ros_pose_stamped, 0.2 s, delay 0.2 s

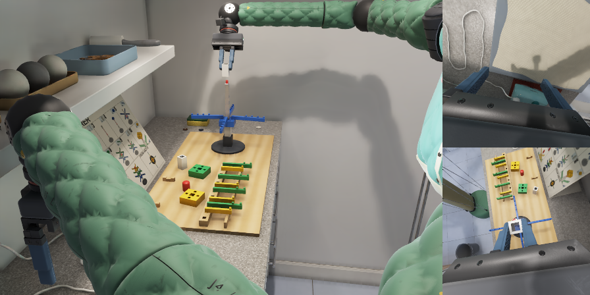R 678 -675 325, 2 57 -82, 100 -4 0, 23. L 808 302 244, 0 0 -100, 0 100 0, 110. Base. Camera 488 787 642, 13 -91 -40, -99 -14 -2
right_pose: {position: {x: 0.6782, y: -0.6746, z: 0.3254}, orientation: {x: -0.686, y: -0.662, z: -0.217, w: 0.208}}
right_gripper: {position: 0.0229}
left_pose: {position: {x: 0.8078, y: 0.3022, z: 0.2444}, orientation: {x: 0.000, y: -1.000, z: -0.001, w: 0.001}}
left_gripper: {position: 0.1100}
base: {forward: 0.0000, left: 0.0000, turn_left: 0.000}

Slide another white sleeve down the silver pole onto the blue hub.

right_pose: {position: {x: 0.6722, y: -0.6519, z: 0.3095}, orientation: {x: -0.685, y: -0.663, z: -0.217, w: 0.208}}
right_gripper: {position: 0.0000}
left_pose: {position: {x: 0.8077, y: 0.3025, z: 0.2444}, orientation: {x: 0.000, y: -1.000, z: 0.000, w: 0.001}}
